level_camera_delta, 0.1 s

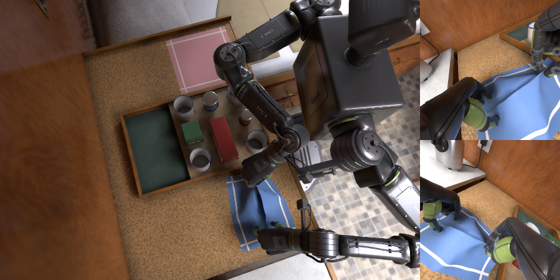R 146 901 157, 7 99 -14, -91 1 -41, 0, tips 15 40 123, 16 55 124, 7 45 63, -10 43 56, -22 42 51. L 176 953 28, -4 95 30, 97 -4 25, 25, tips 14 -18 124, 15 -73 125, 6 -44 74, -10 -40 66, -21 -39 60. Base. Camera 969, 0 95 32, 100 0 0

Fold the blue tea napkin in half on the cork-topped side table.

R500500500t500504499i500495498m500500500r500500500l501500501 L501504501501500499501t501499500i499498501m500500500r500500500l500500500 B500500500
